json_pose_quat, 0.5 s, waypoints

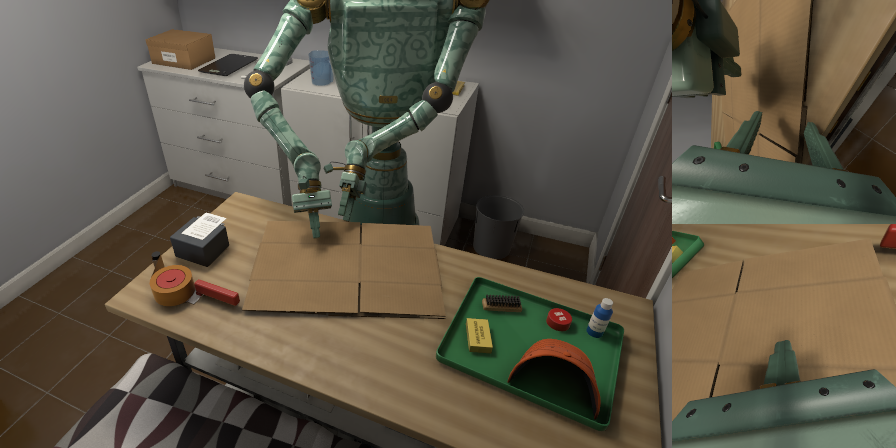R 535 -210 61, 69 16 -70, 21 -98 -2, 0. L 413 -134 45, 72 -21 -66, -64 17 -75, 60. Base. Camera 1639 -73 919, -80 -6 -60, -5 100 -2
{"right": {"position": [0.535, -0.210, 0.061], "rotation": [0.050, -0.919, -0.092, -0.381], "gripper": 0.000}, "left": {"position": [0.413, -0.134, 0.045], "rotation": [0.244, -0.553, 0.725, -0.330], "gripper": 0.060}, "base": [0.000, 0.000, 0.000]}

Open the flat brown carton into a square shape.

{"right": {"position": [0.535, -0.206, 0.060], "rotation": [0.048, -0.918, -0.092, -0.382]}, "left": {"position": [0.415, -0.131, 0.037], "rotation": [0.240, -0.559, 0.722, -0.328]}}
